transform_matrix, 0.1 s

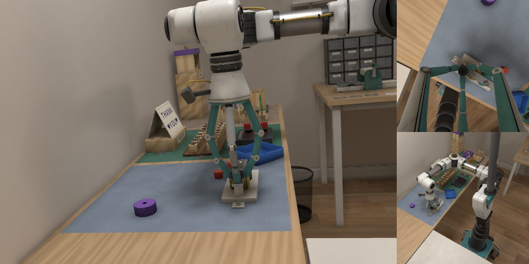R 439 152 57, 0 0 -100, 8 -100 0, 20, tips 0 -16 199, 14 9 199, -14 8 199. Camera 339 811 311, 24 -94 -23, -97 -22 -12
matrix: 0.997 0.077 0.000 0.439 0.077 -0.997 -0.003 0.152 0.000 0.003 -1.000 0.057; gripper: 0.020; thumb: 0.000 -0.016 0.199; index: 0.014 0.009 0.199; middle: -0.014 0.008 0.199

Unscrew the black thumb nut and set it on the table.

matrix: 0.744 0.668 0.000 0.440 0.668 -0.744 -0.001 0.152 0.000 0.001 -1.000 0.059; gripper: 0.005; thumb: 0.000 -0.008 0.197; index: 0.004 0.000 0.195; middle: 0.000 0.004 0.194
